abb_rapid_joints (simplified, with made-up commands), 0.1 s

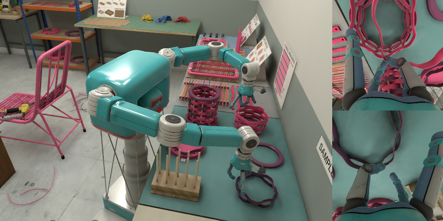R joints 88 21 -83 41 -84 81 12, 605 -118 72, 0 1 -100, -90 -43 0, 19, tips 0 -16 123, 96 0 108, 0 16 123, -96 0 108. L joints 74 69 -66 93 -87 89 -1, 497 352 144, 0 0 -100, 76 -65 0, 0, tips 0 3 122, 82 0 119, 0 -6 122, -81 0 120. Torso joints 415. Base. Camera 680 -919 880, -39 74 -54, 88 47 2
T_ROB_R: MoveAbsJ [87.8,20.6,-83.1,41.4,-83.5,80.5,11.9], v10, fine, tool0;
T_ROB_R: g_MoveTo 18.6;
T_ROB_R: Set_thumb [0.0,-16.0,123.5];
T_ROB_R: Set_index [96.1,0.0,108.4];
T_ROB_R: Set_middle [0.0,16.0,122.8];
T_ROB_R: Set_ring [-96.1,0.0,108.4];
T_ROB_L: MoveAbsJ [73.9,69.4,-66.2,93.1,-86.9,88.8,-1.4], v10, fine, tool0;
T_ROB_L: g_MoveTo 0.0;
T_ROB_L: Set_thumb [0.0,2.8,122.3];
T_ROB_L: Set_index [81.9,0.0,119.5];
T_ROB_L: Set_middle [0.0,-6.1,122.5];
T_ROB_L: Set_ring [-80.6,0.0,120.2];
Set_torso [415.3];
Set_base [0.0,0.0,0.0];

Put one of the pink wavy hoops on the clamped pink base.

T_ROB_R: MoveAbsJ [87.8,20.7,-83.1,41.5,-83.5,80.5,12.0], v10, fine, tool0;
T_ROB_R: g_MoveTo 18.4;
T_ROB_R: Set_index [96.1,0.0,108.3];
T_ROB_R: Set_middle [0.0,16.1,122.7];
T_ROB_R: Set_ring [-96.1,0.0,108.3];
T_ROB_L: MoveAbsJ [76.2,64.0,-66.4,94.9,-87.6,90.1,1.6], v400, fine, tool0;
T_ROB_L: Set_thumb [0.0,-23.6,98.9];
T_ROB_L: Set_index [84.2,0.0,117.0];
T_ROB_L: Set_middle [0.0,29.5,85.9];
T_ROB_L: Set_ring [-84.6,0.0,117.1];
